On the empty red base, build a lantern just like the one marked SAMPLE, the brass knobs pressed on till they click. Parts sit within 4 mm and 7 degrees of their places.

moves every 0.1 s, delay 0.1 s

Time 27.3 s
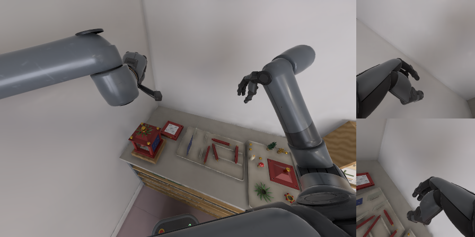C546 R573580367500600500499500600040t517519623i526575624m506575624r487540567e602591282 L462551361477572566486564425017t517477624i525431625m506456575r487460567e386530276

B500497518
B500497513
R502500499 L502500500 B500497508
hold
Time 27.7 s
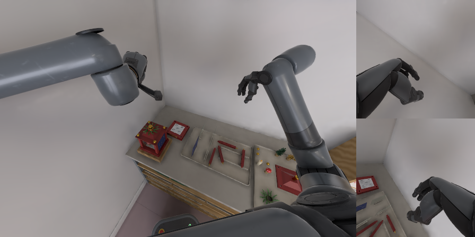C546 R573579367500600500499500600040t517519623i526575624m506575624r487540567e602591282 L462551361477572566486564425017t517477624i525431625m506456575r487460567e386530277

hold
hold
B500500500
R500501500 L500501500
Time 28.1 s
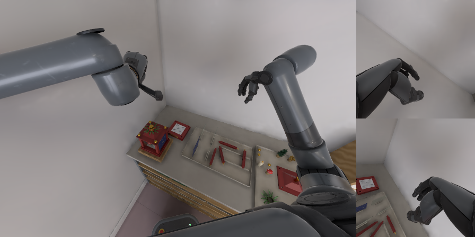C546 R574580367500600500499500600040t517519623i526575624m506575624r487540567e602591281 L462551361477572566486564425017t517477624i525431625m506456575r487460567e386530277

R500504500e500504500 L500504500e500504500
R500509500e500509500 L500509500e500509500
R500512499e500513501 L500513499e500513500
R500516500e500516501 L500516499e500517500
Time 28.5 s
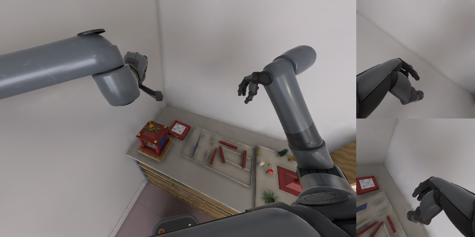C546 R574580367500600500499500600040t517519623i526575624m506575624r487540567e602592281 L462551361477572566486564425017t517477624i525431625m506456575r487460567e386531277

R500519500e500519500 L500519500e500520500
R500523500e500522498 L500523501e500522501
R500526500e500523497 L500526501e500522501
R499524500e500522498 L500524500e500522500
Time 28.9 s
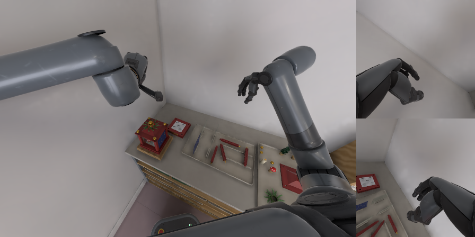C546 R574580367500600500499500600040t517519623i526575624m506575624r487540567e602592281 L462552362477572566486564425017t517477624i525431625m506456575r487460567e386531277

R500521500e500521500 L500521499e500521500
R500519500e500520501 L500520499e500520500
R500520500e500521500 L499520500e500520500
R500519500e500520501 L499519500e500520500
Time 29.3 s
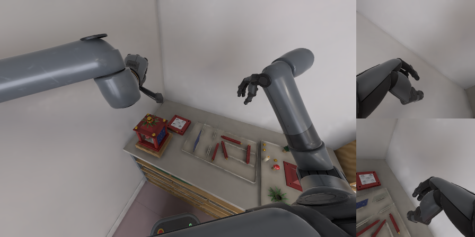C546 R574581367500600500499500600040t517519623i526575624m506575624r487540567e602592280 L462553361477572566486564425017t517477624i525431625m506456575r487460567e386531277

R500520500e500521500 L500520500e500520500
R500521500e500521500 L500521500e500521500
R500521500e500521500 L500520500e500521500
R500521500e500521500 L500520500e500521500
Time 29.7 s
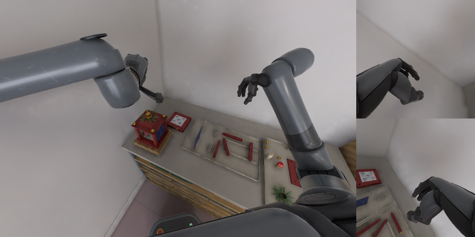C546 R574581367500600500499500600040t517519623i526575624m506575624r487540567e602592280 L462553361477572566486564425017t517477624i525431625m506456575r487460567e386531277

R500520499e500521500 L500520500e500520500
R500521499e500521500 L500522500e500521500
R500520500e500520501 L500520499e500521500
R500521500e500521500 L500521499e500521500
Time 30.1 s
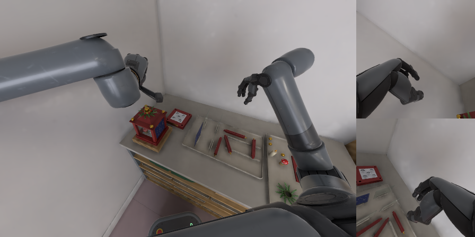C546 R574581367500600500499500600040t517519623i526575624m506575624r487540567e602592280 L462553362477572566486565425017t517477624i525431625m506456575r487460567e386531277

R500519500e500520501 L500520500e500520500
R500520500e500520500 L500520500e500521500
R500521500e500520500 L500521500e500521500
R500521500e500521500 L500521500e500521500
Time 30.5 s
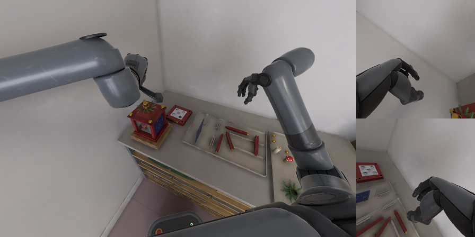C546 R574581367500600500499500600040t517519623i526575624m506575624r487540567e602592280 L462552361477572566486564425017t517477624i525431625m506456575r487460567e386531277

R500520500e500521500 L500520500e500521500
R500519500e500520500 L500519500e500520500
R500520499e500520500 L500520500e500520500
R500520499e500521500 L500520500e500520500
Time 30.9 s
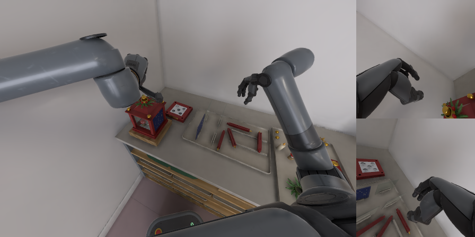C546 R574581367500600500499500600040t517519623i526575624m506575624r487540567e602592280 L462553361477572566486564425017t517477624i525431625m506456575r487460567e386531277

R500520500e500521500 L500520499e500521500
R500520500e500520500 L500521499e500520500
R499520500e500520500 L500520500e500519500
R499518500e500519502 L500517500e500519500
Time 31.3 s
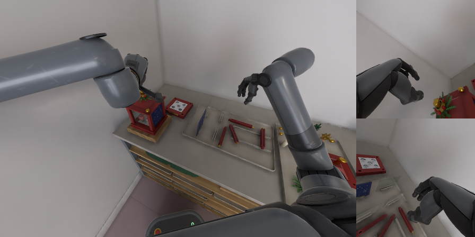C546 R574581367500600500499500600040t517519623i526575624m506575624r487540567e602592280 L462553361477572566486564425017t517477624i525431625m506456575r487460567e386531277

R500514500e500518504 L500514500e500518499
R501510500e500513503 L500511500e500514499
R500506500e500507501 L500506500e500508500
hold
